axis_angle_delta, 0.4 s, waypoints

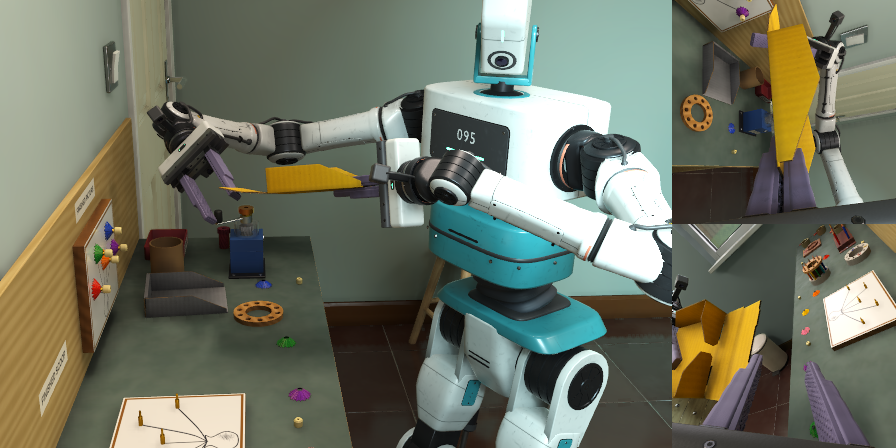R 565 -149 249, 5 92 -38, 62 -33 -72, 49. L 418 9 296, 8 -95 -30, -10 -30 95, 1. Base. Camera 1097 1022 657, -52 -79 -33, -84 54 2

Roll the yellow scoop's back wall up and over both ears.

right position: -3.6 1.1 6.3; rotation: -0.32 -0.95 -0.06 1.1; gripper: 5.0
left position: 0.2 -0.1 0.0; rotation: -0.24 -0.34 0.91 0.4; gripper: 0.0
base: 0.0 0.0 0.0
